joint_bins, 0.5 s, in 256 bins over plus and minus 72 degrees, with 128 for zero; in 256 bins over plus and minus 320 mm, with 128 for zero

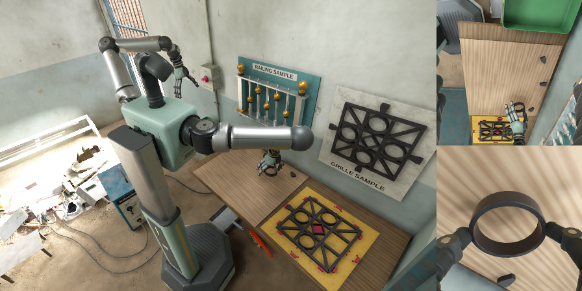R joints 90 61 -122 106 -49 -8 -2, 474 -328 81, 12 12 -99, -68 73 1, 70, tips 0 -46 145, 23 78 145, 0 42 147, -23 78 145. L joints -17 135 40 119 -64 45 -33, 444 244 488, 5 -18 -98, 98 -17 8, 126, tips 0 76 145, 23 -74 147, 0 -74 147, -23 -74 147. Torso joints 840. Base. Camera -403 -732 1058, 57 53 -63, 61 -78 -10

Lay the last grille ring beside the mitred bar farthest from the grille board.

132 157 124 119 123 143 54 113 128 128 128 128 128 128 128 128 128 128 128 128 128 128 128 128 128 128 128 255 128 128 128 128 128 128 128 128 128 128 128 128 128 128 128 128
